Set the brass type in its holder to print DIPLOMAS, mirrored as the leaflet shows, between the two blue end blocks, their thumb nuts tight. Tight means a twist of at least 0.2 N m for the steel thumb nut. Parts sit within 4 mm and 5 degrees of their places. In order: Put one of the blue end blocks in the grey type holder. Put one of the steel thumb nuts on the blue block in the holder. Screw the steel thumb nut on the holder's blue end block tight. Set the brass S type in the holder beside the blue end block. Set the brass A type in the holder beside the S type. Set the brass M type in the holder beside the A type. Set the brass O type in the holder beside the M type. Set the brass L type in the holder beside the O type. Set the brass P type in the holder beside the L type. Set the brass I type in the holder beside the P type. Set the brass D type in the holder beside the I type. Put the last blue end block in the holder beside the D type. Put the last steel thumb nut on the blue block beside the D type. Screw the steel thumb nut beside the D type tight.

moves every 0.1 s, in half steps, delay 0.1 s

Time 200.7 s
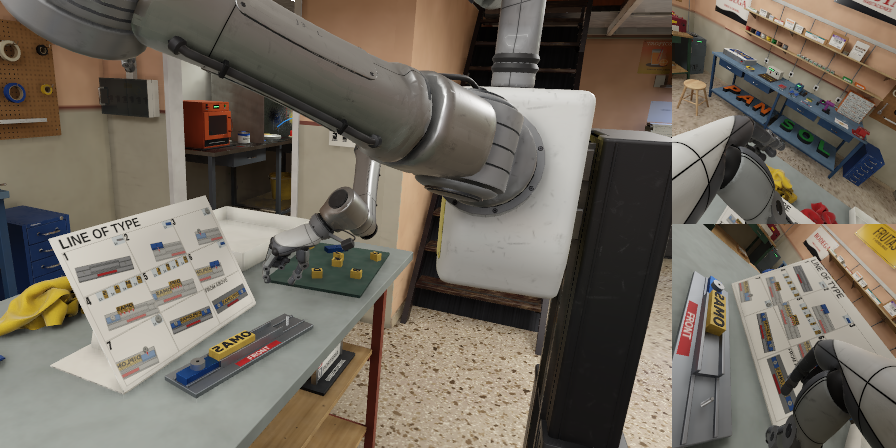C516 R473612520472594521409482462025t514522634i516579636m507547580r489543571e545516585 L431490457483557581595489528104t509510633i525388635m506387635r489387631e456483341

R541502602514440496500
R536502597514444492500
R534506593514452487500
R531506587514456487500
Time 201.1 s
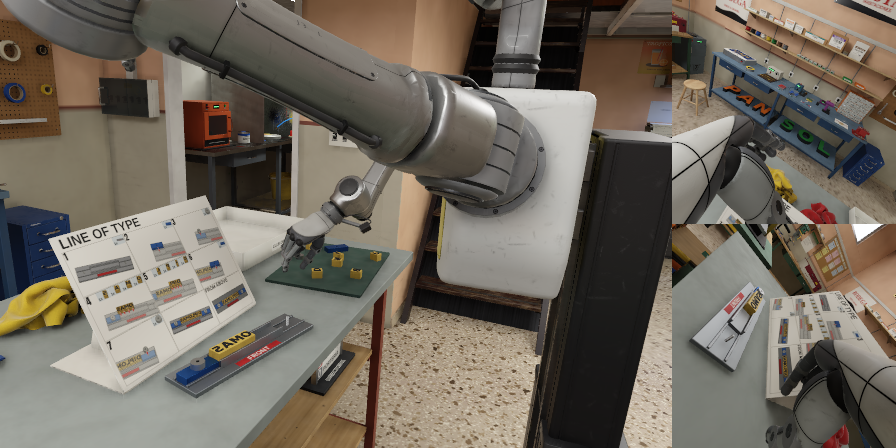C516 R480612540467593518433490427025t514522634i516579636m507547580r489543571e571515590 L431490457483557581595489528104t509510633i525388635m506387635r489387631e456483341

R532504590515454486500
R535504596515448481500
R534504598516446477500
R531504599518444473500
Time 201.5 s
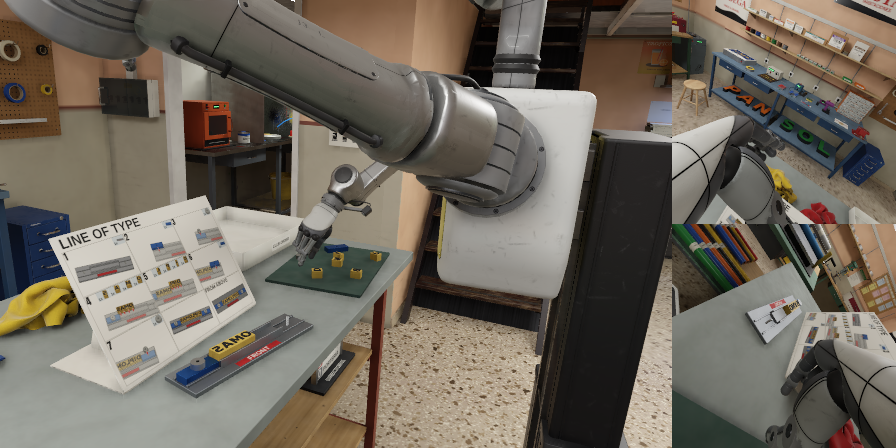C516 R487613560471594517463505407025t514522634i516579636m507547580r489543571e580519590 L431490457483557581595489528104t509510633i525388635m506387635r489387631e456483341

R529506598518446469500
R530508596515448465500e434502499
R530508593515448462500
R529508590514448460500
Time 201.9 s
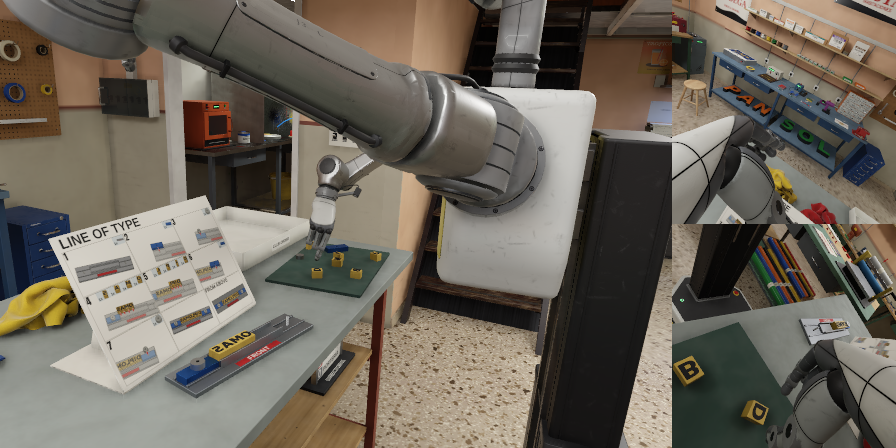C516 R494615580484597518504519402025t514522634i516579636m507547580r489543571e569519590 L431490457483557580595489528104t509510633i525388635m506387635r489387631e456482341

R526512587512450456500
R525510586511452453500
R522512582507454451500
R522514577506456450500
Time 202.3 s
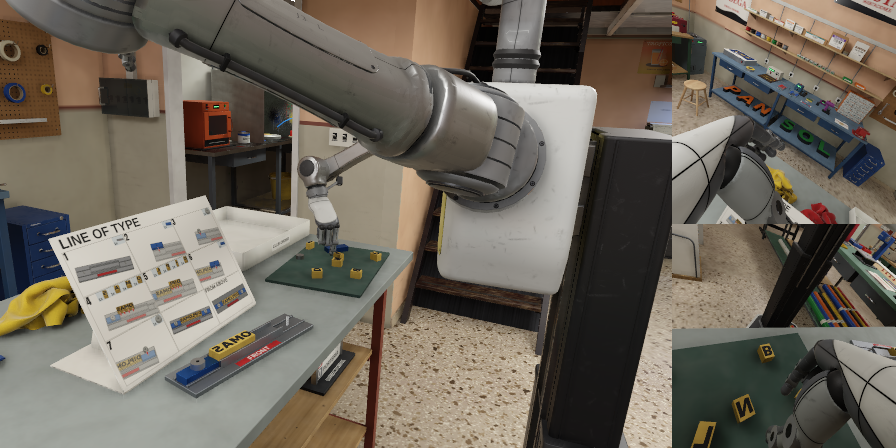C516 R501618599506597523545518413025t514522634i516579636m507547580r489543571e550526586 L431491457483557580595489528104t509510633i525388635m506387635r489387631e456482341

R519516564504464456500
R513516549504472465500
R508514530502482476500
R504512514504490486500
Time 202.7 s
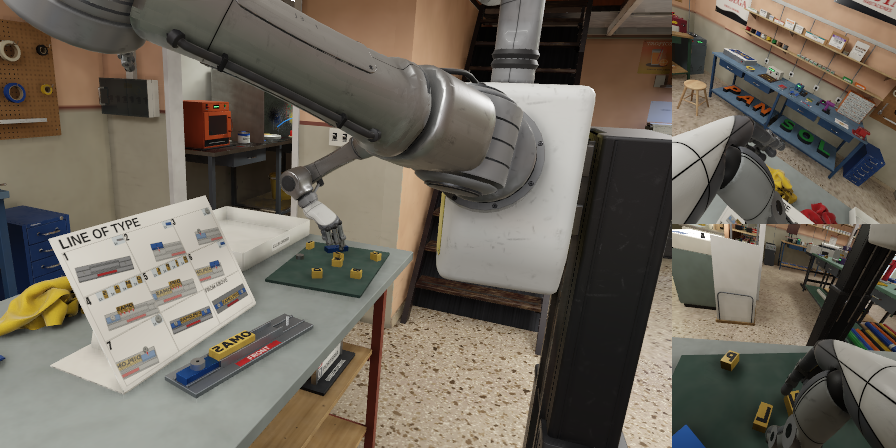C516 R505622613527593527567502426025t514522634i516579636m507547580r489543571e534536579 L431491457483557580595489528104t509510633i525388635m506387635r489387631e456482341

R502508504504494493500
hold
hold
hold
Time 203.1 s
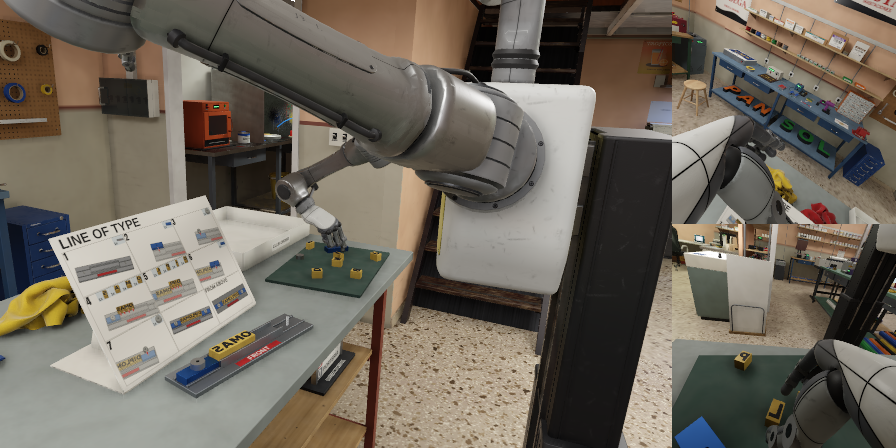C516 R505623614530591529570500429025t514522634i516579636m507547580r489543571e532538577 L431490457483557581595489528104t509510633i525388635m506387635r489387631e456482341

hold
hold
R500496496
hold
hold
